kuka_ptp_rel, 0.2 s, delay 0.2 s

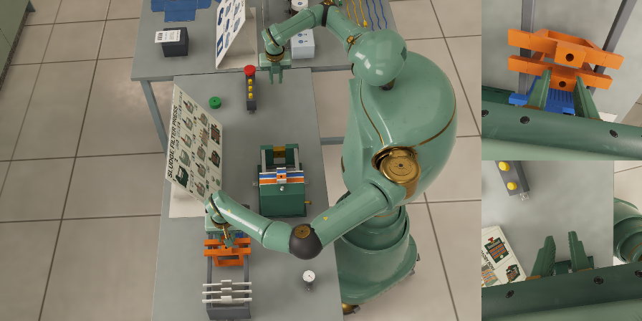R joints 50 72 -35 128 135 -134 9, 359 -345 239, -1 -1 -100, -100 0 1, 20. L joints 92 37 -101 78 116 -90 -23, 558 242 134, 0 0 -100, 100 -1 0, 32. Torso joints 340. Base. Camera 423 970 1584, 5 -58 -81, -100 2 -7

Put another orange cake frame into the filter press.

R: PTP_REL {A1 0.07, A2 -0.09, A3 -0.08, A4 -0.07, A5 0.02, A6 -0.09, A7 0.06}
L: PTP_REL {A1 5.15, A2 0.70, A3 0.69, A4 1.44, A5 5.69, A6 -5.92, A7 2.81}
L: GRIP(0.0)
